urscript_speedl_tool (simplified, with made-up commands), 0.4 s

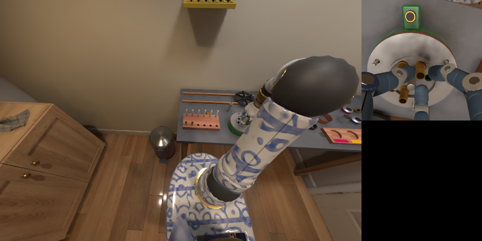R 368 572 381, 1 100 2, -93 0 36, 20, tips 0 -18 146, 15 9 146, -16 9 147. Base. Camera 672, 0 83 56, 100 0 0

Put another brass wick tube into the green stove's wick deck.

speedl(in_tool([0.044, 0.145, -0.035, -0.02, 0.01, -0.08]), a=5)
rq_move(213)
set_thumb([0.000, -0.005, 0.003])
set_index([0.005, 0.003, 0.003])
set_middle([0.000, 0.000, 0.000])
set_base([0.000, 0.000, 0.000])
